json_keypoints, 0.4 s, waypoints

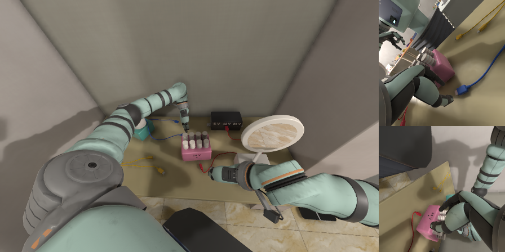R 300 87 974, 44 23 -87, -46 89 0, 18, tips 12 18 105, 13 60 105, 5 37 63. L 474 364 860, 3 -4 -100, 68 73 -1, 17, tips 13 -19 105, 13 -60 106, 6 -37 62. Base. Head 35 42. Camera 118 50 1386, 53 43 -73, 57 -82 -6
{"right": {"points": [246.5, 59.2, 1077.7, 308.6, 69.8, 973.8, 291.1, 103.4, 973.7], "thumb": [12.4, 18.0, 104.7], "index": [13.0, 60.3, 105.2], "middle": [4.8, 36.7, 62.6]}, "left": {"points": [469.8, 368.2, 979.5, 486.3, 376.9, 859.5, 461.3, 350.1, 859.8], "thumb": [12.7, -19.2, 104.7], "index": [12.6, -60.0, 105.5], "middle": [5.7, -36.7, 62.2]}, "base": [0.0, 0.0, 0.000], "head": [0.612, 0.732]}

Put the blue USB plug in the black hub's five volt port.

{"right": {"points": [246.6, 59.1, 1077.7, 308.7, 69.7, 973.8, 291.2, 103.3, 973.6], "thumb": [12.4, 18.4, 104.8], "index": [12.9, 60.5, 105.2], "middle": [4.8, 36.7, 62.7]}, "left": {"points": [457.1, 382.0, 930.5, 476.6, 386.1, 810.7, 445.3, 366.7, 810.6], "thumb": [12.8, -18.5, 104.4], "index": [12.8, -60.3, 105.4], "middle": [5.6, -36.3, 61.5]}, "base": [0.0, -0.1, 0.000], "head": [0.611, 0.733]}
